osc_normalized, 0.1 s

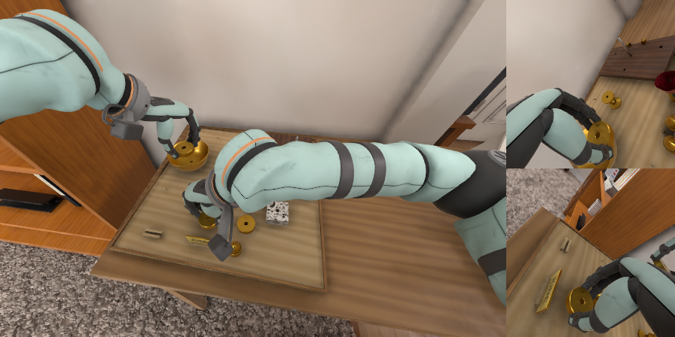R 497 89 41, 1 2 -100, 51 86 2, 29, tips 13 14 105, 20 56 106, 5 54 105. L 601 133 130, 2 -1 -100, -84 55 -3, 30, tips 13 -12 105, 20 -55 106, 5 -55 106. Base. Head 0 21. Camera 318 1 370, 68 0 -74, 0 -100 0

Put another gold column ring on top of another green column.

[0.039, -0.079, 0.113, -0.004, 0.000, -0.052, 0.65, 0.000, 0.000, 0.000, 0.000, -0.010, -0.001, 0.000, 0.000, 0.000, 0.000, 0.000, 0.000, 0.000, 0.000, 0.000, 0.63, 0.000, 0.000, 0.000, 0.000, 0.000, 0.000, 0.000, 0.000, 0.000, 0.000, 0.000, 0.000, 0.000, 0.000]
